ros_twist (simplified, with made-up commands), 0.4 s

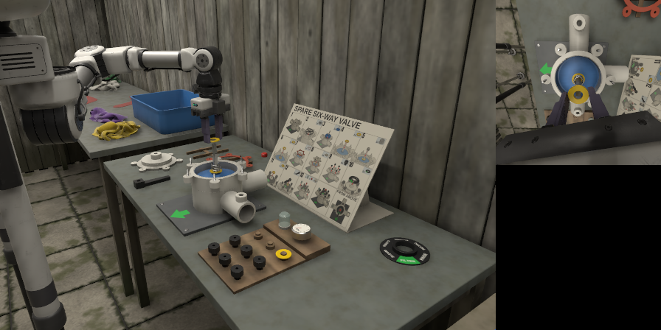R 654 -10 985, 0 1 -100, 99 11 0, 36. Base. Camera 50 -892 1310, 60 72 -37, 76 -65 -3

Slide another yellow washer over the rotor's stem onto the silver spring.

twist: {linear: {x: -0.001, y: -0.008, z: -0.021}, angular: {x: -0.01, y: 0.00, z: 0.17}}
gripper: {position: 0.026}
cmd_vel: {linear: {x: 0.000, y: 0.000}, angular: {z: 0.000}}
